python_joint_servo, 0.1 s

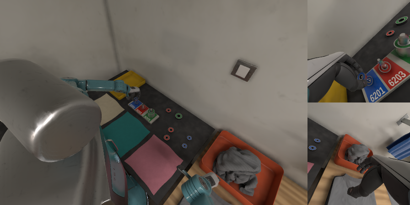R joints 101 43 -119 120 -140 64 -84, 470 -170 177, 0 0 -100, 100 0 0, 60, tips 15 9 124, 21 84 125, 4 84 125. L joints -34 60 18 110 31 -46 48, 355 523 80, 3 1 -100, -91 -42 -4, 24, tips 15 -24 125, 21 -62 125, 4 -63 125. Torso joints 377. Base. Camera 205 -214 903, 24 60 -76, 93 -36 1
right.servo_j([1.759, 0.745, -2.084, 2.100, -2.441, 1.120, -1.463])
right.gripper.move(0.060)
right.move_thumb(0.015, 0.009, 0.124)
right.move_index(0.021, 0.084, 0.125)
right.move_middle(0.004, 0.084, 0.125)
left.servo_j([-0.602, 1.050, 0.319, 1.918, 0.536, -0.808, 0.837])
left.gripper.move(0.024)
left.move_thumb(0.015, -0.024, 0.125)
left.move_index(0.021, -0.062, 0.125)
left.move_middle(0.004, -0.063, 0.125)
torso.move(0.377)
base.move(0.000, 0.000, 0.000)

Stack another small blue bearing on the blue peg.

left.servo_j([-0.586, 1.042, 0.296, 1.903, 0.523, -0.798, 0.837])
left.gripper.move(0.009)
left.move_thumb(0.016, -0.039, 0.121)
left.move_index(0.020, -0.052, 0.122)
left.move_middle(0.004, -0.058, 0.124)
